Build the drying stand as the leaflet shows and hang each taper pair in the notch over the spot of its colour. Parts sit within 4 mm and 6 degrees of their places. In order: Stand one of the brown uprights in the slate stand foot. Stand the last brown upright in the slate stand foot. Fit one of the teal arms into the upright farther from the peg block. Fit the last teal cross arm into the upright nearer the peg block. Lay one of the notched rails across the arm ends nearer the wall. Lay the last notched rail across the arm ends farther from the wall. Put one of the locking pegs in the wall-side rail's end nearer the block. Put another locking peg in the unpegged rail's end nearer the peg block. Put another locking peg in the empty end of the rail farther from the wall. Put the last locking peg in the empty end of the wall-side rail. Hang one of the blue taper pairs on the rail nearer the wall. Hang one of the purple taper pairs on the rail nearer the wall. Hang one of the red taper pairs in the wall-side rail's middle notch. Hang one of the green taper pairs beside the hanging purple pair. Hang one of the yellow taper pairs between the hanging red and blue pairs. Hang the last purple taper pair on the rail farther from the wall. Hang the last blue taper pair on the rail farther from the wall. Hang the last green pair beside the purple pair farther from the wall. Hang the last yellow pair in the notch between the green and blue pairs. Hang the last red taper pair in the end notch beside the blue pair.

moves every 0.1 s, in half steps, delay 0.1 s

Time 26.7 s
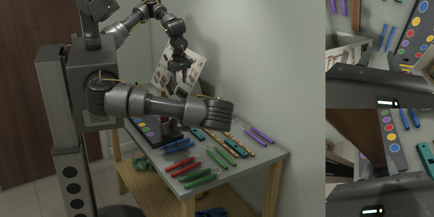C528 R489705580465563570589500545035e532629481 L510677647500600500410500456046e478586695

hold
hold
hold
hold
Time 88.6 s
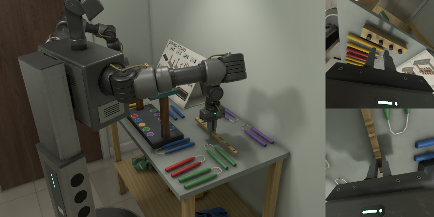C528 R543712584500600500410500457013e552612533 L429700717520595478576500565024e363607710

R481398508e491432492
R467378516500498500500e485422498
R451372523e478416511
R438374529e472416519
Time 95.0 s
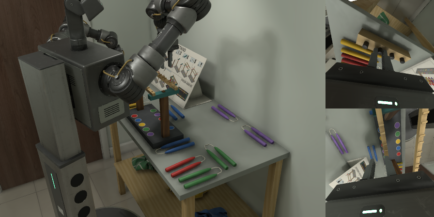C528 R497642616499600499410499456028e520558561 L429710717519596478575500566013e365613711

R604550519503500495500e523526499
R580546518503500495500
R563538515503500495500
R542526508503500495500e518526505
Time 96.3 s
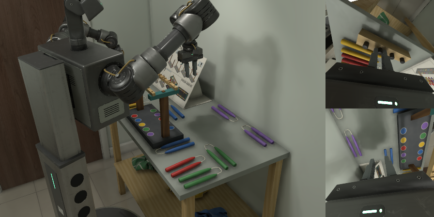C528 R523656621504600501410504456028e528568561 L429710717519596478575500566013e365612711

R553536511501500498500 L500460500
R580558518503500497500 L501444498
R603578523505500494500 L503428495500502500500
R612592527505500494500 L511406482500512500500
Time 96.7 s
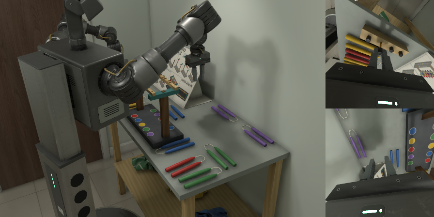C528 R534664623505600501411505456028e531574563 L429701717520596478575500566013e363608710

R606604527505500494500e526596530 L519386465500522500500e509432489
R592612523504500493500e524610526 L525378444499530502500e521422485
R574614516504500493500 L529382431499536502500e528428483
R549602510 L533384421498542501500e537426478
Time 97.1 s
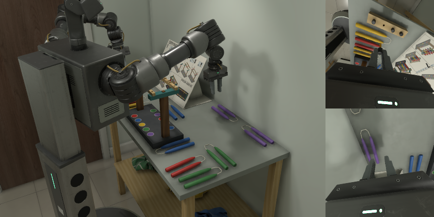C528 R557685628508600504411509456028e536594569 L432678710517596476583499555013e363595708

R525580507503500497500e507570508 L534390417498544501500
R510556505e507556502 L537396414500544500500
R502538499 L544402410500546500500e561420461
R498522501 L552410407498546501500e571416450
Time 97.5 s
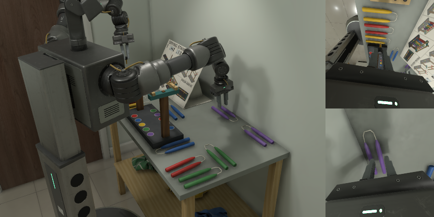C528 R564704630510599505411512456028e537610572 L439654693508596472596499526013e372579702

R500514500 L557418404498546501500e580424445
L566430401498544501500e587440443
L573446401500540500500
R500500500 L575472409500534500500
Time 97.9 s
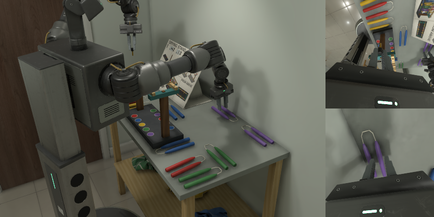C528 R564707630511599505411512456028e537613573 L452636672498596471600500492013e389563690

L572494418498528501500
L554514444498520499500
L533526469499512498500
L512532490499506498500
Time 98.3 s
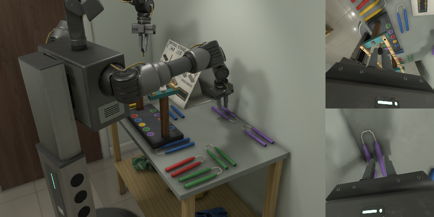C528 R564707630511599506411512456028e537613573 L466634654491596472596501471013e407560680

L502530499
L498520501
L500512500
hold
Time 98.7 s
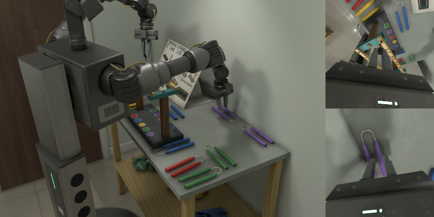C528 R564707630511599505411512456028e537613573 L468640653491596472595500468013e410563681

hold
hold
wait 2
L499500498
hold
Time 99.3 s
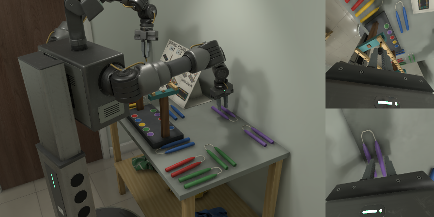C528 R564707630511599505411512456028e537613573 L468641653491596472595500468013e410564681

hold
hold
L499504498
L500508494
L503508495
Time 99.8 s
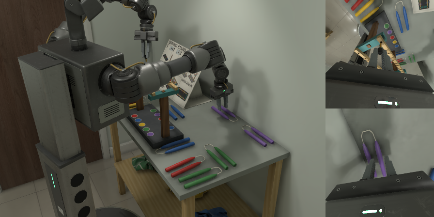C528 R564707630511599505411512456028e537613573 L468641652491596472595500468013e410564682

L501510498
L500512500
L498512501
L498512501
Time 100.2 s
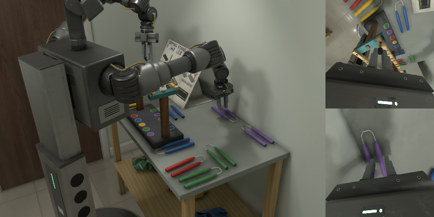C528 R564707630511599505411512456028e537613573 L468643652491596472595499468013e411565682

L500500500
L498498501
hold
hold
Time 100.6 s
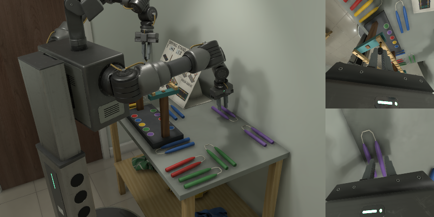C528 R564707630511599505411512456028e537613573 L468643652491596472595500468013e411565682

hold
hold
hold
L500494500
L499490498
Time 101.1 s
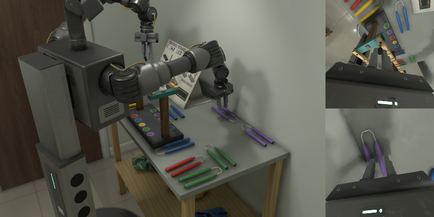C528 R564707630511599505411512456028e537613573 L468643652491596472595500468013e411565682

L500490500
L501494502501500502500
L501498504
L502504501
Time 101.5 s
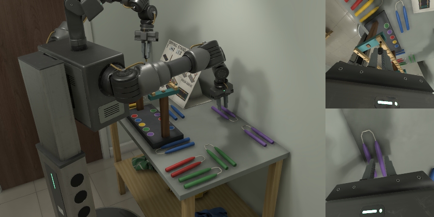C528 R564707630511599505411512456028e537613573 L468641652490596472595500468013e411564681

L500508500
L498510501
L498510501
L500512500
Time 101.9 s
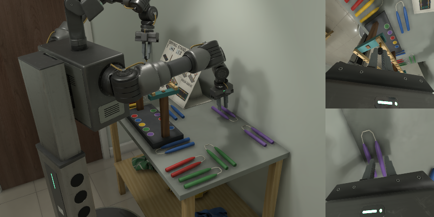C528 R564707630511599505411512456028e537613573 L468643652490596472595501468013e412565682

L502512499
L500510500
L498508499
L498508499
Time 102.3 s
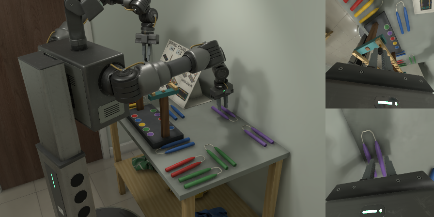C528 R564707630511599505411512456028e537613573 L468645652490596472595501468013e412567683

L498508501
L500510500
L500512500
L500512500
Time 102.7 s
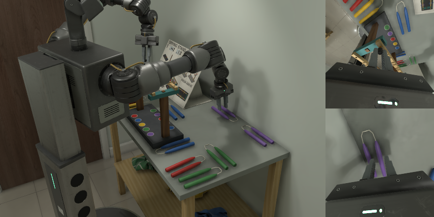C528 R564707630511599505411512456028e537613573 L468647652490596472595501468013e412568683

L500512500
L500510500
hold
hold
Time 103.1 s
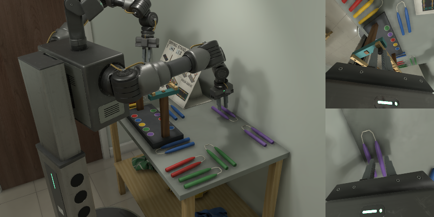C528 R564707630511599505411512456028e537613573 L468650652490596472595501468013e413570684

L500502500500500500516
hold
hold
hold
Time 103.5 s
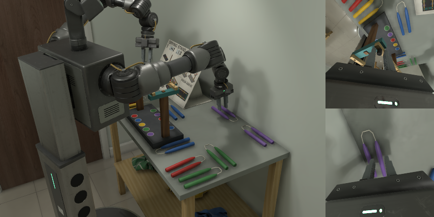C528 R564707630511599505411512456028e537613573 L468650652490595472595501468028e413570684

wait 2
L500494500
L501486504
L502474508
L501464510
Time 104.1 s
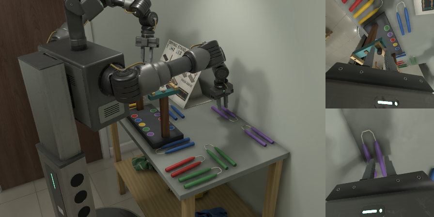C528 R564707630511599505411512456028e537613573 L468649653490595472595501468029e413569684

L497458518500496500500
L490456528500492500500
L473462550500484500500
L455472572500476500495
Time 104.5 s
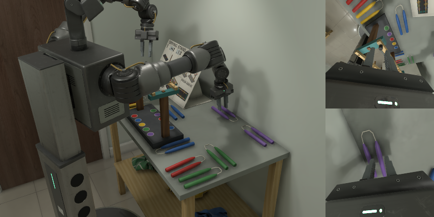C528 R564707630511599505411512456028e537613573 L468640657491596472596501471029e410564682

L437496590500468500500e418504539
L427520597500460500500e406520549
L426544593500458500500e404538556
L428558586500458500500e407550553
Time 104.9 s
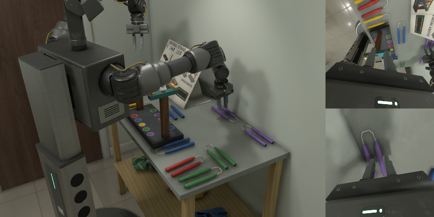C528 R564707630511599505411512456028e537613573 L456639675498595470600500495024e393565691

L428570580500456500500e410558548
L429578576500456500500e411562539
L430586573502458501500
L433590568502460501500
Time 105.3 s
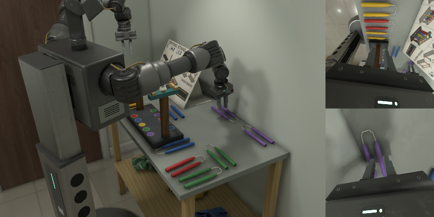C528 R564707630511599505411512456028e537613573 L440654693508595471596500527024e373578701

L435598561500462500500
L439606556500464500500
L449608545502470499500
L462606532502476499500
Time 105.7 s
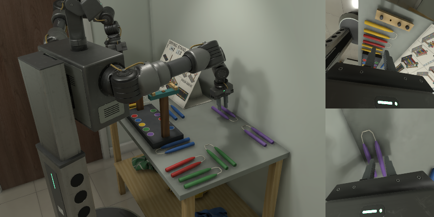C528 R564707630511599505411512456028e537613573 L426676707516595474584501554024e357593707

L477590520502482499500
L490570509502490499500
L497548503
L500530500
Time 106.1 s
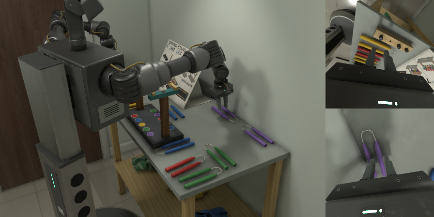C528 R564707630511599505411512456028e537613573 L420696713519595477576500565024e353605708

L499520498
L499512498
hold
L502500499
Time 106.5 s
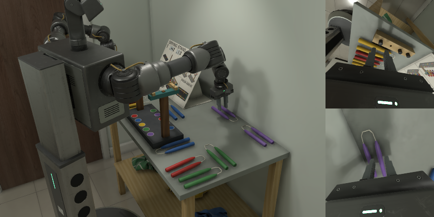C528 R564707630511599505411512456028e537613573 L420701713519596478576500565024e353608709

hold
hold
hold
L500504500500498500495
L500510500
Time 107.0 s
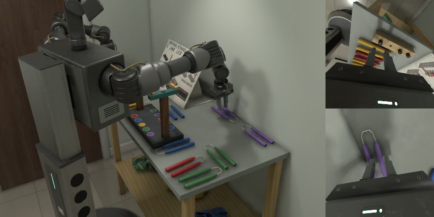C528 R564707630511599505411512456028e537613573 L420701713519596478576500565024e353608709

L498518499
L499524498e501520502
L500526500e502528501
L500524500
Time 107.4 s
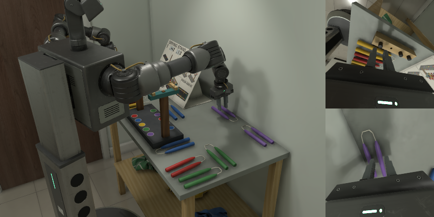C528 R564707630511599505411512456028e537613573 L420705712520596478575500566019e354610709

L500522500
L500518500
L499512498
L500506500
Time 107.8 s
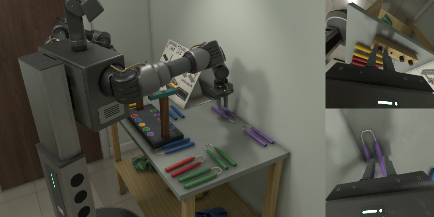C528 R564707630511599505411512456028e537613573 L420710713520596478575500566019e354614710

L500504500
hold
hold
L500498500498498501482
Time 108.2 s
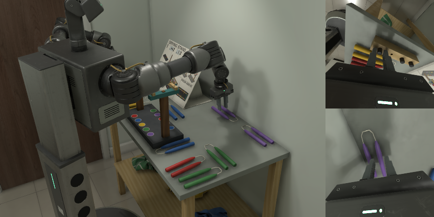C528 R564707630511599505411512456028e537613573 L420711713520596478575500566019e355615710

hold
L499500498500500500500
hold
hold
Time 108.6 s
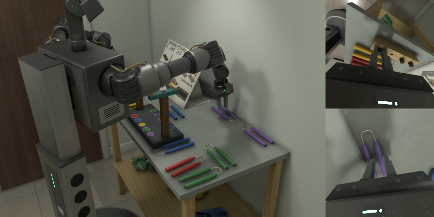C528 R564707630511599505411512456028e537613573 L420710713520595477575500566013e355615710

L500500500
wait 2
L500494500
L500486500
L500472500
L500458500
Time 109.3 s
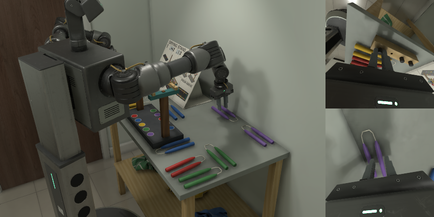C528 R564707630511599505411512456028e537613573 L420709713520595478575500566013e354614710

L499442498500502500500
L503426495500504500500
L508402479500512500500
L516384462501520502500e508438493
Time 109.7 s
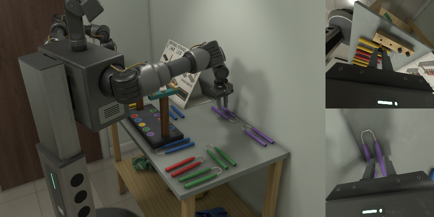C528 R564707630511599505411512456028e537613573 L420697712520595477576500565013e352609709

L524380441499530502500e521432494
L529386422498536501500e531434491
L532392411498542501500e537422485
L532396405498546501500e546416480
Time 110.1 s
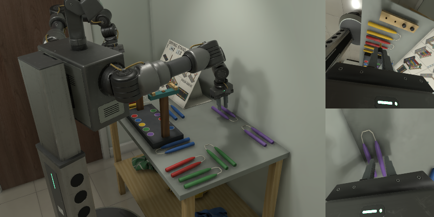C528 R564707630511599505411512456028e537613573 L425672700515596474587500549013e354595707

L530402403498546501500e549420477
L529404402500546500500e552412466
L530408399500546500500e554412459
L533414394498546501500e561424459
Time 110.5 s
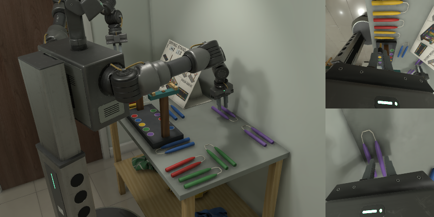C528 R564707630511599505411512456028e537613573 L431650680505596471599500517013e364577701

L537424387498544501500e567436459
L538440384498542501500e571446458
L538466390498536501500e573466466
L535492402498528501500e575490480
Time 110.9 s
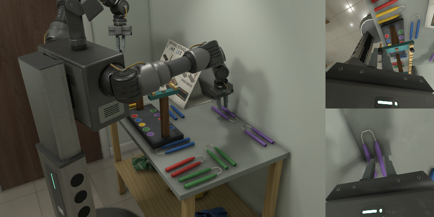C528 R564707630511599505411512456028e537613573 L438634656495596472599500484013e378562692

L525516430498520501500
L515530458498512499500
L507534481498506499500
L503530495
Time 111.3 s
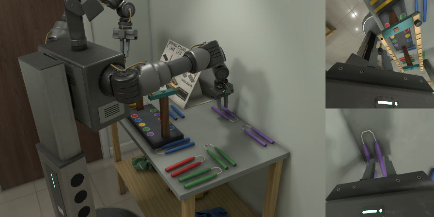C528 R564707630511599505411512456028e537613573 L443636640490596473595501469013e391562688

L499522498
L499514498
hold
hold
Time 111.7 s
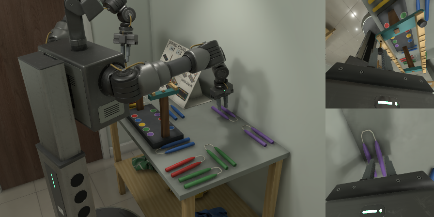C528 R564707630511599505411512456028e537613573 L443641640490596472595500468013e393565690

hold
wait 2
L500502500
L500504500
L500508500
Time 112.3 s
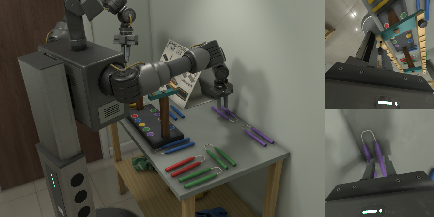C528 R564707630511599505411512456028e537613573 L443641640490596472595500468013e393565690

L500510500
L500512500
L500512500
L499510498
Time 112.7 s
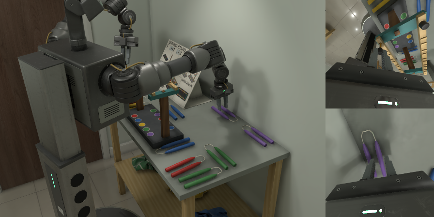C528 R564707630511599505411512456028e537613573 L443644640490596472595500468013e394566691

L498510499
L498508501
L499508502
L501508502
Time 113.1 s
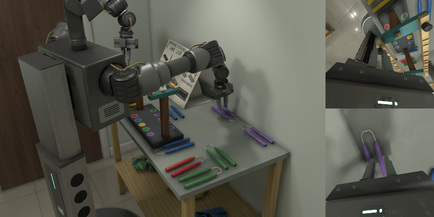C528 R564707630511599505411512456028e537613573 L443646640490596472595500468013e395567691

L500510500
L499512498
L499512498
L500510500
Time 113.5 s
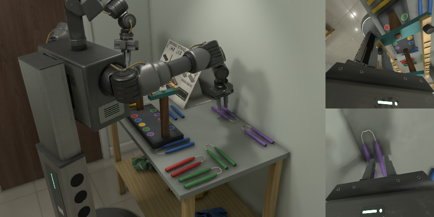C528 R564707630511599505411512456028e537613573 L443648640490596472595500468013e395569692

L500510500
L500508500
hold
L498502501
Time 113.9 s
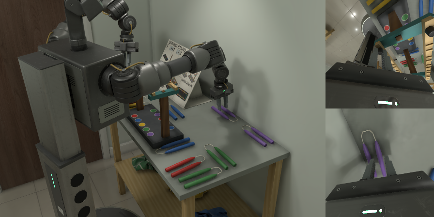C528 R564707630511599505411512456028e537613573 L443650640490596472595500468013e396570693

hold
hold
hold
L500502500500500500516
hold
